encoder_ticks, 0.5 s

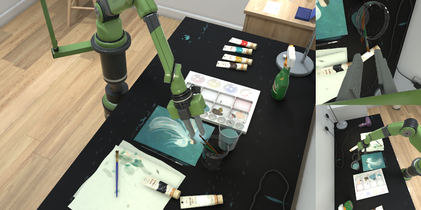R joints -11 47 86 23 23 14, 567 152 164, 43 26 -87, 44 78 45, 24. Camera 1172 -201 1052, -64 22 -73, 33 94 0
1920,2585,3031,2309,2314,2202,24

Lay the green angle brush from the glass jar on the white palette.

1918,2619,2987,2267,2340,2230,24
